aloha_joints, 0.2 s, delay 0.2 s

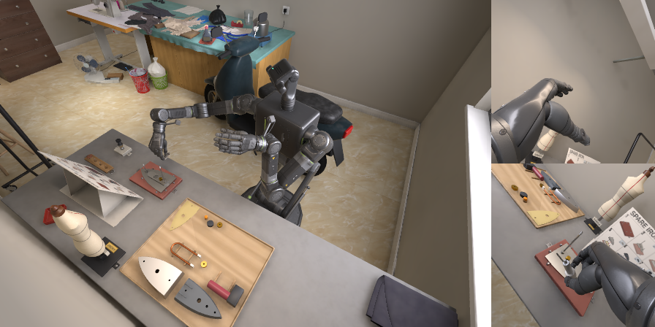R joints 44 59 -15 87 84 -80 -25, 518 -408 131, 1 8 -100, 82 57 5, 8, tips 16 31 124, 16 64 125, 6 45 62, -11 43 56, -22 42 51. L joints 50 -12 -19 132 -2 -63 77, 463 1 508, 53 -83 16, -69 -54 -49, 96, tips 15 12 123, 21 -106 124, 4 -106 125, -13 -107 122, -28 -104 102. Torso joints 247. Base. Camera 910 509 1088, -51 -44 -74, -68 74 3
[0.876, -0.210, -0.328, 2.295, -0.037, -1.102, 1.345, 1.00, 0.015, 0.012, 0.123, 0.021, -0.106, 0.124, 0.004, -0.106, 0.125, -0.013, -0.107, 0.122, -0.028, -0.104, 0.102, 0.773, 1.031, -0.265, 1.512, 1.459, -1.402, -0.441, 0.09, 0.016, 0.031, 0.124, 0.016, 0.064, 0.125, 0.006, 0.045, 0.062, -0.011, 0.043, 0.056, -0.022, 0.042, 0.051, 0.247, 0.000, 0.000, 0.000]

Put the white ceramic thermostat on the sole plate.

[0.876, -0.210, -0.328, 2.296, -0.037, -1.102, 1.345, 1.00, 0.015, 0.012, 0.123, 0.021, -0.106, 0.124, 0.004, -0.106, 0.125, -0.013, -0.107, 0.122, -0.028, -0.104, 0.102, 0.702, 1.013, -0.207, 1.509, 1.423, -1.279, -0.176, 0.00, 0.018, 0.049, 0.119, 0.019, 0.046, 0.119, 0.006, 0.044, 0.063, -0.011, 0.043, 0.056, -0.022, 0.041, 0.051, 0.247, 0.000, 0.000, -0.001]
